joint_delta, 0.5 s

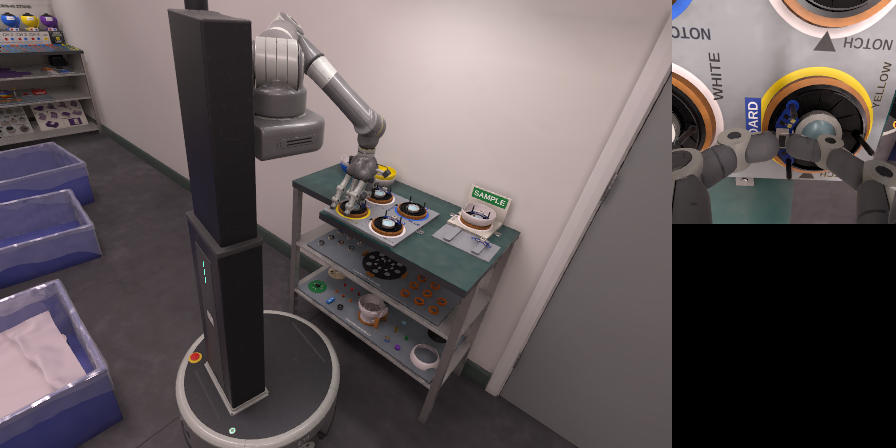R joints -62 82 -54 127 88 66 83, 428 39 42, 0 -1 -100, -98 -20 1, 5, tips 0 -16 158, 30 111 167, 0 12 160, -30 110 167. Torso joints 928. Base. Camera -406 -824 674, 55 65 -53, 79 -60 9

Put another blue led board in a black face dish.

R499496487508494511476508t500497500i500504497m500505500r500503498 T502 B500500500
